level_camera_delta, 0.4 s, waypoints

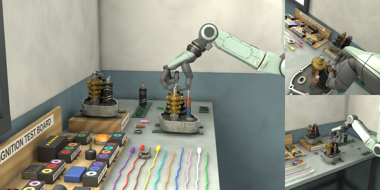R 128 312 1544, -3 99 -14, -100 -3 -1, 12, tips 22 34 130, 24 76 131, 8 53 78, -14 50 69. Base. Camera 457, 0 21 98, 100 0 0

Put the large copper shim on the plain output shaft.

R500500500500500500503t500498500i499503500m500500500r500500501 B500500500
